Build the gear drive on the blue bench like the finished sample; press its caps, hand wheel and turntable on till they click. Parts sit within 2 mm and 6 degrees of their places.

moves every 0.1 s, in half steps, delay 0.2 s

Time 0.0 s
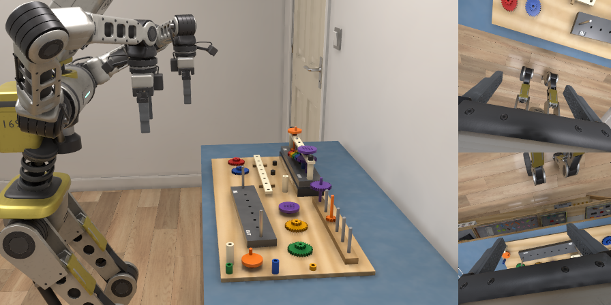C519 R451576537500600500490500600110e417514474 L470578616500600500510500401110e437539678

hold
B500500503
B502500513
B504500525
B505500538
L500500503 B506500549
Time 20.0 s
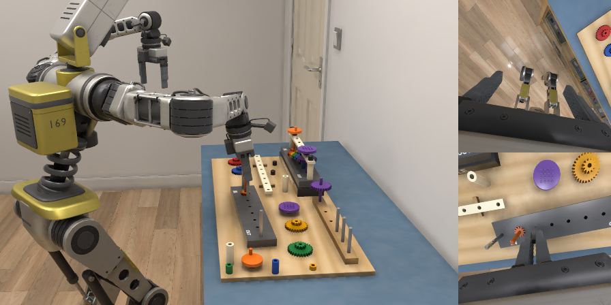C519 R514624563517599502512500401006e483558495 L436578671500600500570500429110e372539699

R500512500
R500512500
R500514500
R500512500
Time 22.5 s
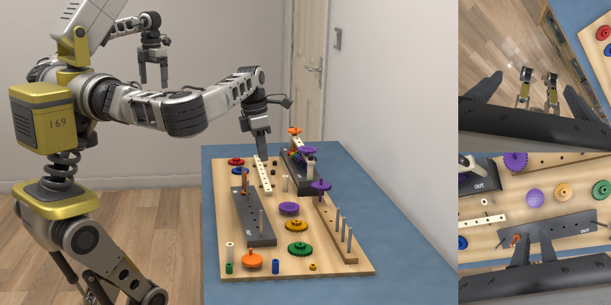C519 R528604552517599502512500401018e478557492 L436578671500600500570500429110e372539699

R581514434
R583514435
R583516435
R583518435
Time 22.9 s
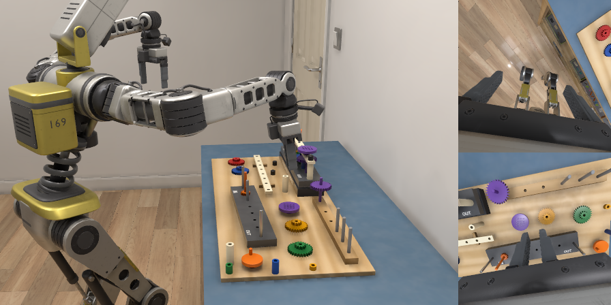C519 R543606539516599502512500401018e479557492 L436578671500600500570500429110e372539699

R582524437
R572532442
R558542454
R540544471
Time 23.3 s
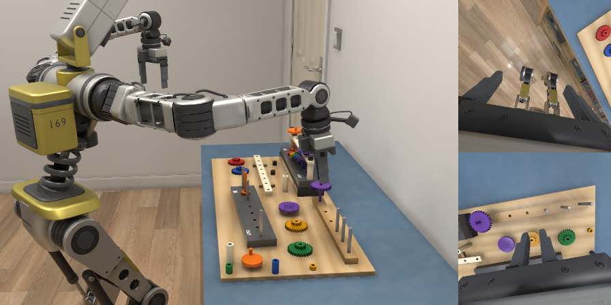C519 R562611524516599502512500401018e486561497 L436578671500600500570500429110e372539699

R522538484
R509524495
hold
hold
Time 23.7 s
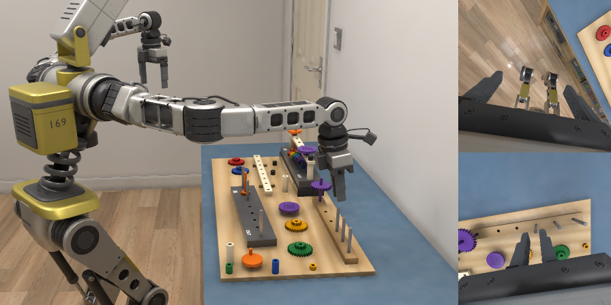C519 R568618520516599502512500401018e489563500 L436578671500600500570500429110e372539699

hold
hold
R498516499
R497532500
R498544499
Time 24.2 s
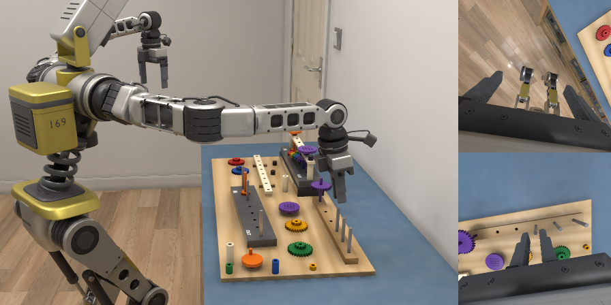C519 R568619520517599502512500401018e489563500 L436578671500600500570500429110e372539699

R500546500
R500538500
R500524500
hold
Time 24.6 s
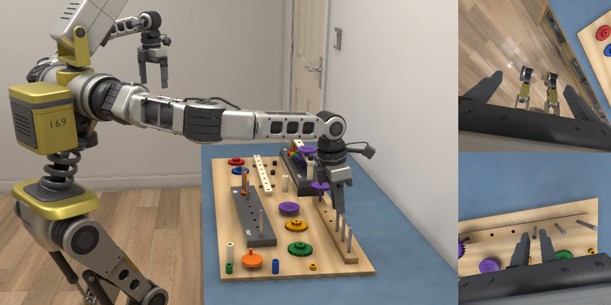C519 R568627520517599502512500401018e489564500 L436578671500600500570500429110e372539699

hold
hold
R500500500501500498482
hold
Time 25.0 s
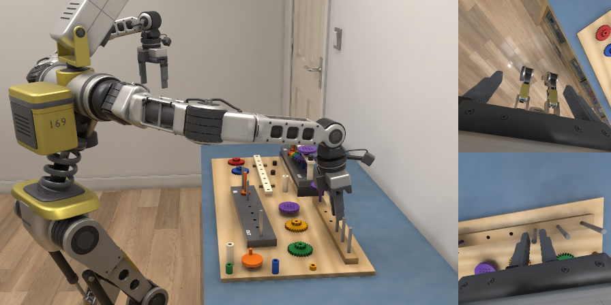C519 R568630520517599502512500401018e489564501 L436578671500600500570500429110e372539699

hold
hold
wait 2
R500484500
R499466502
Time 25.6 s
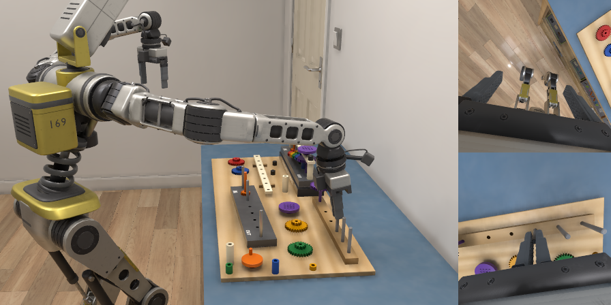C519 R568630520518598502512500401006e489564500 L436578671500600500570500429110e372539699

R495442504
R487428507
R468424521
R445434536e469484471
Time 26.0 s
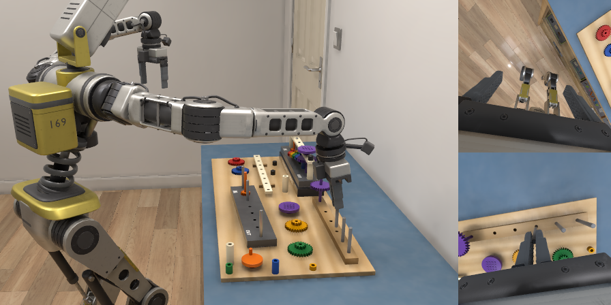C519 R566619520518598502512500401006e487562499 L436578671500600500570500429110e372539699

R426458546
R416482554
R410502557
R410512557
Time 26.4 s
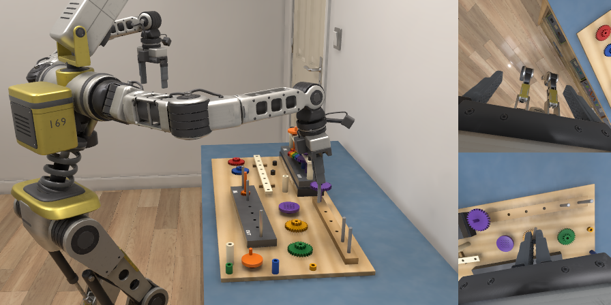C519 R552609530518598502512500401006e480558492 L436578671500600500570500429110e372539699

R410516557
R410516557
R413520557
R416524554
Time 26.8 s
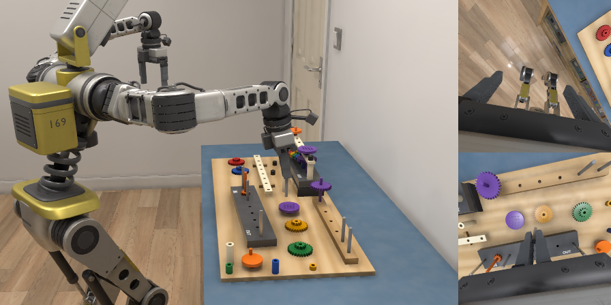C519 R536611540518598502512500401006e474554489 L436578671500600500570500429110e372539699

R425532548e500504500
R441536537
R463532525
R483526512
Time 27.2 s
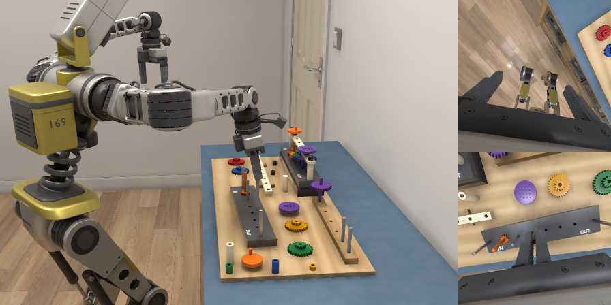C519 R519617551518598502512500401006e472553488 L436578671500600500570500429110e372539699

R495516504
hold
R500500500
R500500500
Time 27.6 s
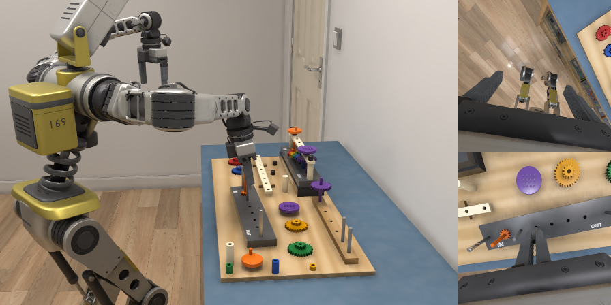C519 R515622553517598502512500401006e474554489 L436578671500600500570500429110e372539699

hold
R500504500
R500510500
R501512498
R503512500
R500510500
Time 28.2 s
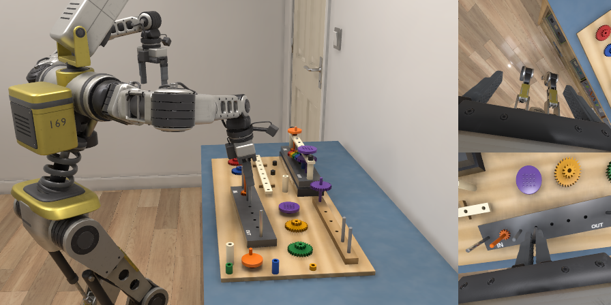C519 R515623553517598502512500401006e474554489 L436578671500600500570500429110e372539699

R500512500
R500512500
R500512500
R500514500
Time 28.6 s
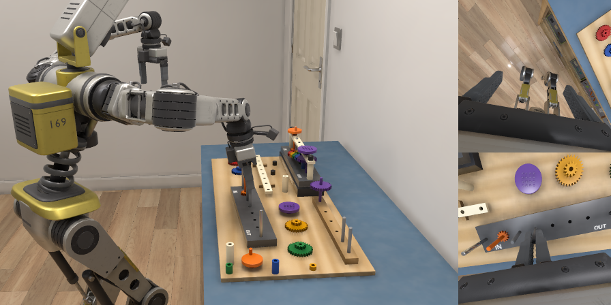C519 R515625553517598502512500401006e474554489 L436578671500600500570500429110e372539699

R500512500
R500510500
R500510500
hold
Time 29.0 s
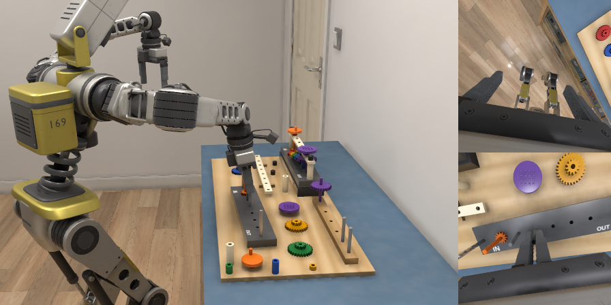C519 R515628553518598502512500401007e475554490 L436578671500600500570500429110e372539699

hold
hold
R502500501500500500511
hold
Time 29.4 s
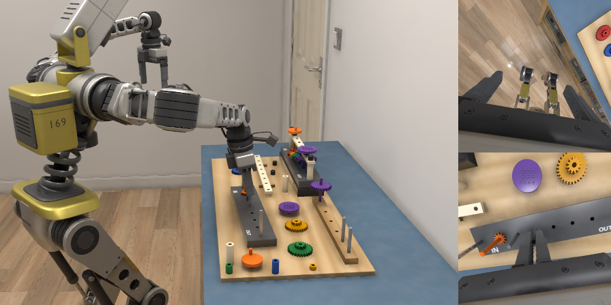C519 R515629553517598502512500401007e475554490 L436578671500600500570500429110e372539699

R500500500
hold
R500492500
R500478500
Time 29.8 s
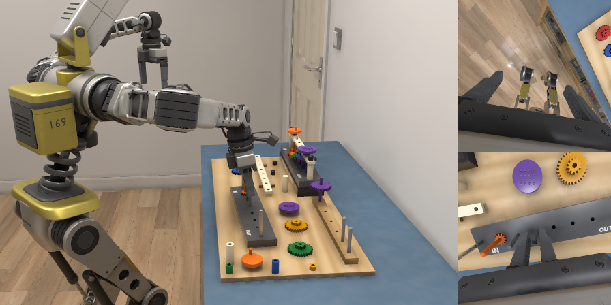C519 R515629553517598502512500401018e475554490 L436578671500600500570500429110e372539699

R501454498
R502432497
R513418490
R528414476e486502492
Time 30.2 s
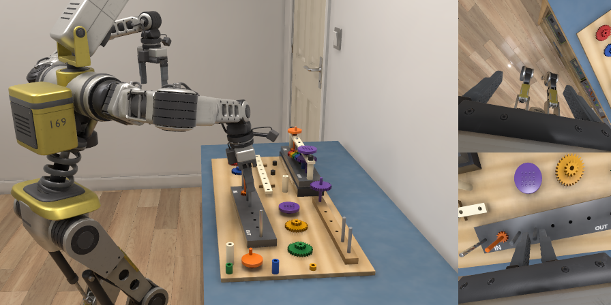C519 R516622553518598502512500401018e473553489 L436578671500600500570500429110e372539699

R547428458e489504494
R564454443e492500497
R575482436e498500499
R580502433e506504502
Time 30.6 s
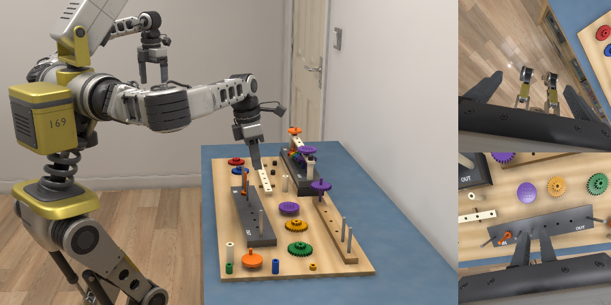C519 R523606547517598503512501401018e470553487 L436578671500600500570500429110e372539699

R581512431
R579516430
R578518432
R580518433
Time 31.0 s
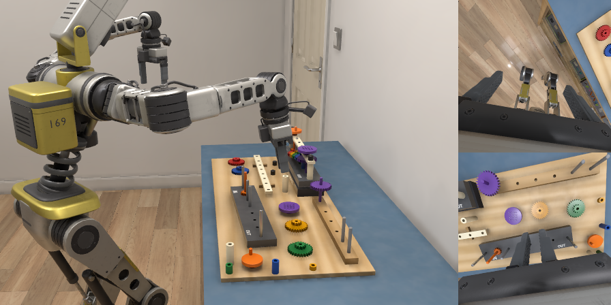C519 R540606532517599503512501401018e473554488 L436578671500600500570500429110e372539700

R580520433
R580524433498500499500
R573530438
R562536449
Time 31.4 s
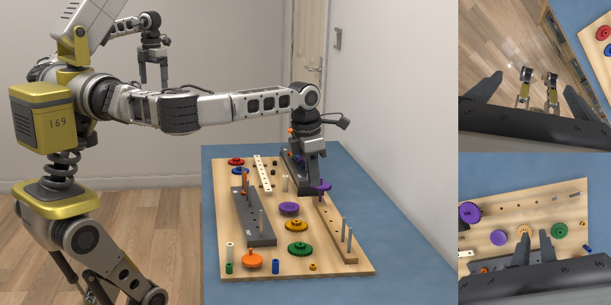C519 R556610518517599503512501401018e480557493 L436578671500600500570500429110e372539700

R544536463
R523532480
R511522493
R504510498
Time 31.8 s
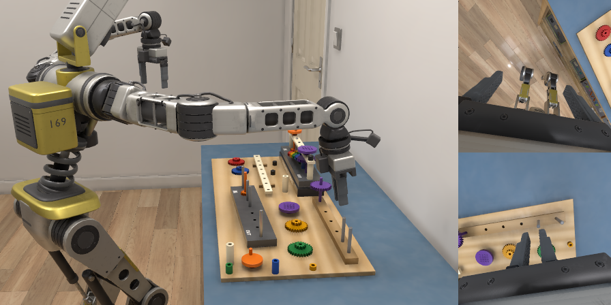C519 R567616508517599503512501401018e486561497 L436578671500600500570500429110e372539700

hold
hold
hold
R499516502
R499532502
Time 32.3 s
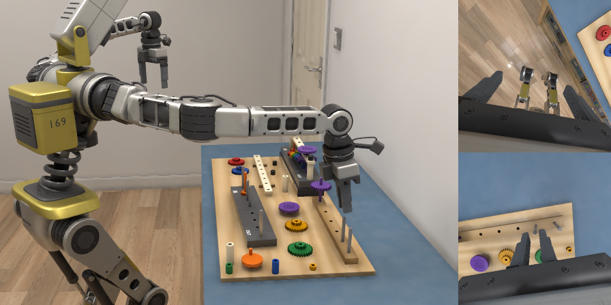C519 R568619507517598502512500401018e487562498 L436578671500600500570500429110e372539699

R500544500
R500546500
R500536500
R500522500
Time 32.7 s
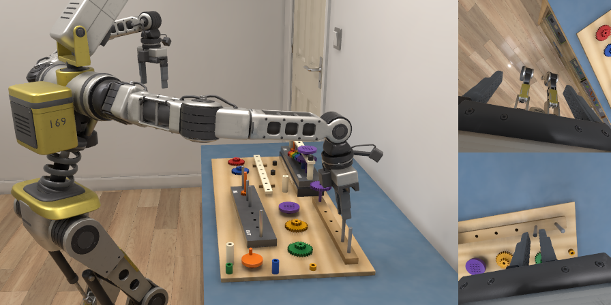C519 R568625507517598502512500401018e487562499 L436578671500600500570500429110e372539699

R500510500
hold
hold
R500500500500500500482
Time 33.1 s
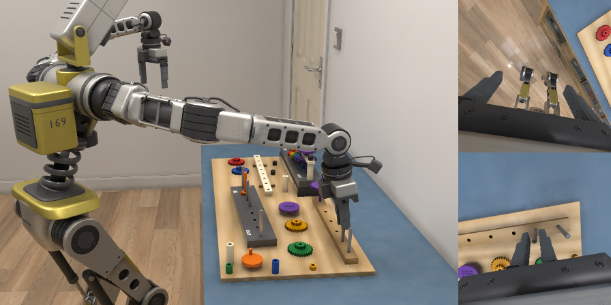C519 R568630507517598502512500401018e488563499 L436578671500600500570500429110e372539699

hold
hold
hold
hold
